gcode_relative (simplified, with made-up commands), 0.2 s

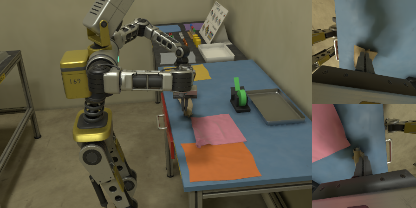R 400 60 919, -3 17 -98, -100 8 4, 2. L 418 248 926, -4 -17 -98, 100 0 -4, 2. Base. Camera 198 -1478 1713, 4 90 -44, 100 -7 -6

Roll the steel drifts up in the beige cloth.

T1 G91 G1 X9.8 Y2.0 Z5.5 A0.1 B1.0 C0.0 S0.0
T2 G91 G1 X10.8 Y2.0 Z6.4 A0.0 B0.9 C0.0 S1.2
